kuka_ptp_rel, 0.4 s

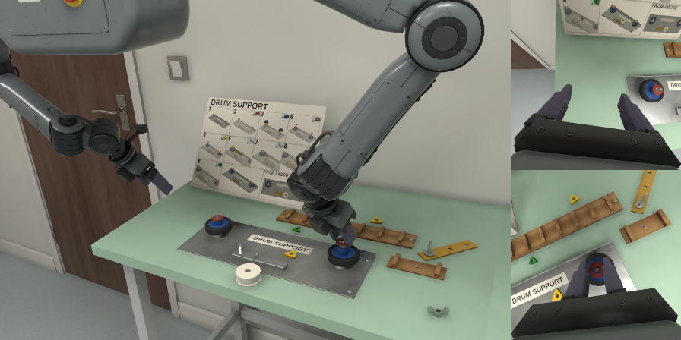R joints 25 66 -113 110 41 -50 -93, 235 -363 74, 50 -16 -85, -31 -95 0, 28. L joints 17 52 -102 119 45 -51 -137, 250 157 119, 54 -16 -83, -28 -96 0, 85. Torso joints 687. Base. Camera -599 -604 608, 81 43 -39, 44 -89 -8

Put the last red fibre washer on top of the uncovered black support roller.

R: PTP_REL {A1 -0.51, A2 -1.23, A3 0.23, A4 -2.19, A5 -0.63, A6 0.62, A7 1.22}
R: GRIP(25.3)
